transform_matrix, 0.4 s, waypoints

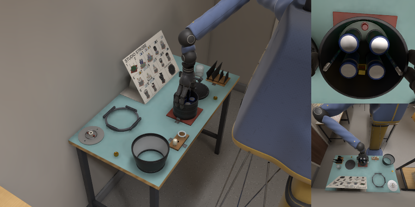R 574 -338 884, 0 0 -100, 1 100 0, 135, tips 0 -80 177, 15 78 179, -15 78 179. Base. Camera -36 996 2070, 40 -65 -65, -85 -52 0
matrix: -1.000 0.007 -0.003 0.574 0.007 1.000 -0.004 -0.338 0.003 -0.004 -1.000 0.884; gripper: 0.135; thumb: 0.000 -0.080 0.177; index: 0.015 0.078 0.179; middle: -0.015 0.078 0.179
base: 0.000 0.000 0.000

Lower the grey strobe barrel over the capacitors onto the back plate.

matrix: -1.000 0.007 -0.003 0.573 0.007 1.000 -0.005 -0.338 0.003 -0.005 -1.000 0.905; gripper: 0.152; thumb: 0.000 -0.090 0.177; index: 0.015 0.089 0.179; middle: -0.015 0.089 0.179
